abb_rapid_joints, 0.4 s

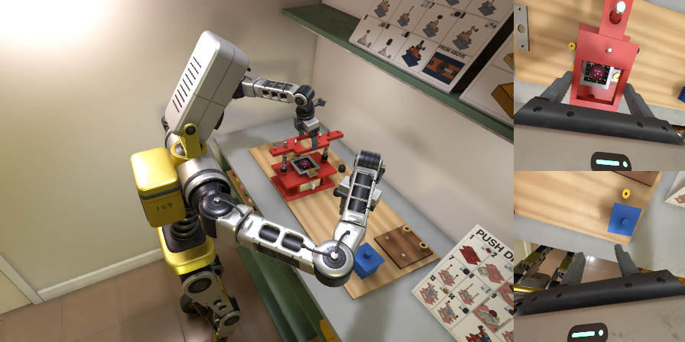R joints 89 56 -73 99 92 -106 14, 449 -280 244, 0 0 -100, 49 -87 0, 54. L joints 98 29 -88 86 86 -90 58, 528 114 241, 21 0 -98, 0 -100 0, 92. Torso joints 478. Base. Camera -76 -742 987, 30 68 -66, 91 -41 0
T_ROB_R: MoveAbsJ [88.6,55.5,-72.9,99.2,91.6,-105.7,14.1], vmax, fine, tool0;
T_ROB_R: g_MoveTo 54.2;
T_ROB_L: MoveAbsJ [98.0,28.5,-87.5,86.4,86.5,-90.4,57.9], vmax, fine, tool0;
T_ROB_L: g_MoveTo 91.7;
Set_torso [477.8];
Set_base [0.0,0.0,0.0];

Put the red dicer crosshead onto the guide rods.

T_ROB_L: MoveAbsJ [96.4,28.9,-88.0,87.1,85.1,-89.1,58.4], vmax, fine, tool0;
T_ROB_L: g_MoveTo 81.3;
